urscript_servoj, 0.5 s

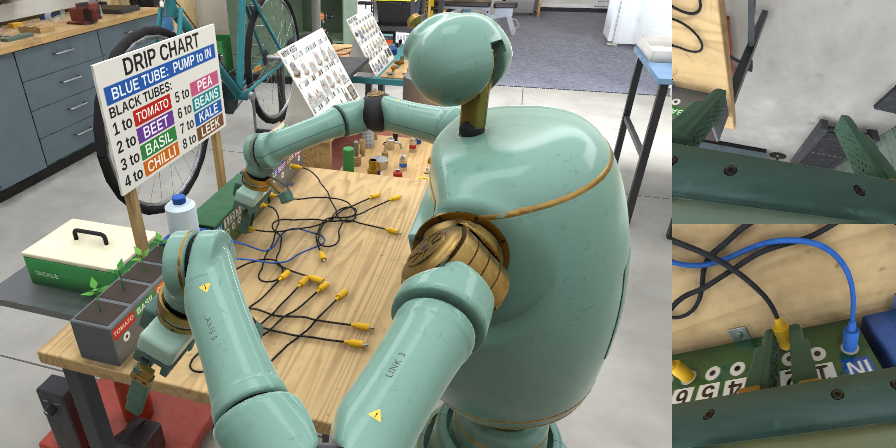R joints 100 39 -96 89 98 -83 77, 628 -213 50, 30 1 -95, -1 100 1, 13. L joints 58 82 -32 132 109 -104 79, 459 360 166, 43 -1 -90, 0 100 -1, 110. Torso joints 230. Base. Camera 63 799 692, 28 -83 -49, -95 -31 -2
servoj([1.7407, 0.6809, -1.6803, 1.5521, 1.7045, -1.4525, 1.3420]) # right
rq_move(226) # right
servoj([1.0089, 1.4249, -0.5553, 2.3017, 1.9059, -1.8165, 1.3710]) # left
rq_move(0) # left
set_torso([0.230])
set_base([0.000, 0.000, 0.0000])

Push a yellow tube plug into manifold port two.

servoj([1.7394, 0.6660, -1.6739, 1.5179, 1.6990, -1.4473, 1.3304]) # right
rq_move(255) # right
